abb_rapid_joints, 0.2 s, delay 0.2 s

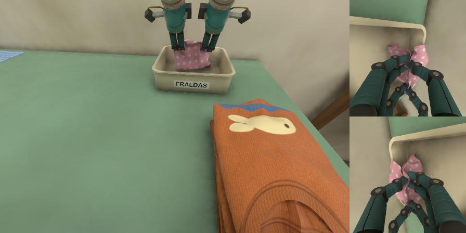R joints 89 28 -84 63 -122 54 67, 685 -40 104, 60 6 -80, -80 2 -60, 0, tips 0 -8 145, 12 6 146, -12 4 147. L joints 91 30 -88 65 -120 51 69, 684 51 104, 60 -7 -79, 80 2 60, 0, tips 0 5 144, 12 -6 145, -12 -5 147. Torso joints 485. Base. Head 7 46. Camera 188 10 242, 69 8 -72, 12 -99 0
T_ROB_R: MoveAbsJ [88.8,27.9,-84.1,63.1,-122.3,54.2,67.2], vmax, fine, tool0;
T_ROB_R: g_MoveTo 0.0;
T_ROB_R: Set_thumb [0.0,-8.1,145.2];
T_ROB_R: Set_index [11.5,6.0,145.8];
T_ROB_R: Set_middle [-11.5,3.9,147.1];
T_ROB_L: MoveAbsJ [90.5,30.4,-88.4,65.4,-119.8,51.0,69.2], vmax, fine, tool0;
T_ROB_L: g_MoveTo 0.0;
T_ROB_L: Set_thumb [0.0,5.2,144.5];
T_ROB_L: Set_index [11.5,-5.7,144.8];
T_ROB_L: Set_middle [-11.5,-4.9,147.3];
Set_torso [484.8];
Set_base [0.0,0.0,0.0];
Set_head [6.9,45.7];

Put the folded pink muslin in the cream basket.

T_ROB_R: MoveAbsJ [87.9,28.1,-83.9,64.3,-120.1,55.6,66.4], vmax, fine, tool0;
T_ROB_R: Set_thumb [0.0,10.0,135.7];
T_ROB_R: Set_index [11.5,-6.2,140.2];
T_ROB_R: Set_middle [-11.5,-12.0,139.2];
T_ROB_L: MoveAbsJ [89.7,30.5,-88.4,66.7,-117.7,52.6,68.4], vmax, fine, tool0;
T_ROB_L: g_MoveTo 0.3;
T_ROB_L: Set_thumb [0.0,-12.3,134.5];
T_ROB_L: Set_index [11.5,3.6,140.7];
T_ROB_L: Set_middle [-11.5,12.5,138.3];
Set_base [0.0,-0.1,0.0];
